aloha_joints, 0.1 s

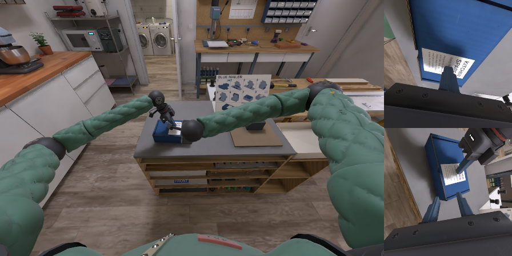R joints 86 32 -105 132 -148 79 20, 620 32 913, 64 21 -74, 77 -6 64, 40. L joints 58 41 -66 105 81 -80 -38, 746 96 855, -3 -38 -93, 100 -9 1, 0. Torso joints 667. Base. Camera 146 -1 1428, 70 -2 -71, -3 -100 0
[1.019, 0.717, -1.153, 1.830, 1.406, -1.388, -0.665, 0.00, 1.493, 0.560, -1.835, 2.312, -2.588, 1.372, 0.350, 0.37, 0.667, 0.000, 0.000, 0.000]

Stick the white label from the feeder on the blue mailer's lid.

[1.007, 0.719, -1.158, 1.830, 1.400, -1.379, -0.668, 0.00, 1.527, 0.669, -1.847, 2.400, -2.577, 1.357, 0.329, 0.37, 0.668, 0.000, 0.000, 0.000]
